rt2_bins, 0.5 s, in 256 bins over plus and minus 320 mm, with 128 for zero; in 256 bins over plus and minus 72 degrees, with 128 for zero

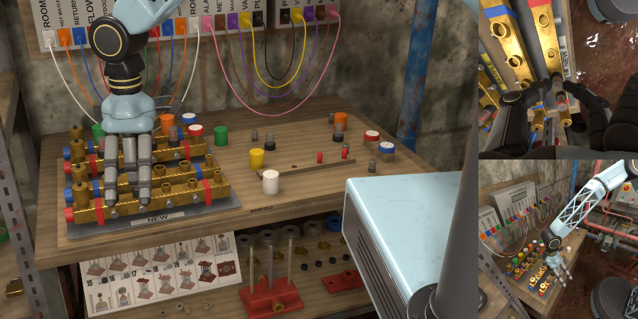R 580 531 114, -5 0 -100, -100 3 5, 17, tips 0 -23 177, 30 126 156, 0 17 177, -30 126 156. Camera -328 396 630, 88 -7 -48, -9 -100 -2

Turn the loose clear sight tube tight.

0 128 128 128 128 128 126 253 128 132 126 128 128 128 128 128 128 128 128 128
